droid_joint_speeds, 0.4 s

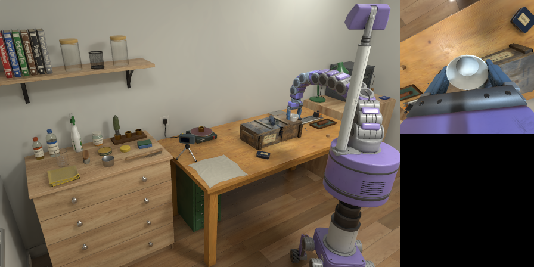R joints 3 22 -16 9 13 24 2, 650 228 259, 0 0 -100, -39 92 0, 83. Torso joints 188. Base. Camera -1448 809 1089, 90 5 -43, 6 -100 0

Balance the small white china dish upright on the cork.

[0.00, 0.00, 0.00, 0.00, 0.00, 0.00, 0.00, 0.22, 0.000, 0.168, -0.248, -0.012]
